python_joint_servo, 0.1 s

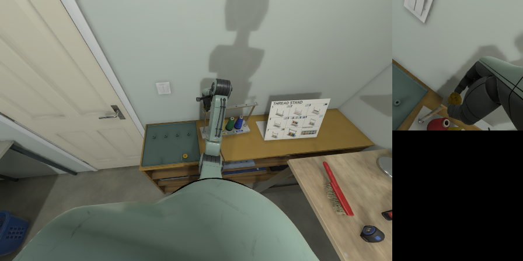R joints -14 34 105 13 -102 -14, 670 217 299, 3 2 -100, 82 58 3, 14, tips 20 33 148, 21 79 150, 8 54 76, -13 52 67. Torso joints 744. Base. Head 24 54. Camera 98 30 865, 54 24 -81, 41 -91 0
arm.servo_j([-0.250, 0.588, 1.840, 0.230, -1.774, -0.243])
arm.gripper.move(0.014)
arm.move_thumb(0.020, 0.033, 0.148)
arm.move_index(0.021, 0.079, 0.150)
arm.move_middle(0.008, 0.054, 0.076)
arm.move_ring(-0.013, 0.052, 0.067)
torso.move(0.744)
base.move(0.000, 0.000, 0.000)
head.move(0.420, 0.937)

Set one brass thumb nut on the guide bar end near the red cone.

arm.servo_j([-0.249, 0.581, 1.836, 0.230, -1.763, -0.246])
arm.gripper.move(0.000)
arm.move_thumb(0.021, 0.046, 0.145)
arm.move_index(0.022, 0.067, 0.147)
arm.move_middle(0.008, 0.053, 0.077)
arm.move_ring(-0.013, 0.051, 0.068)
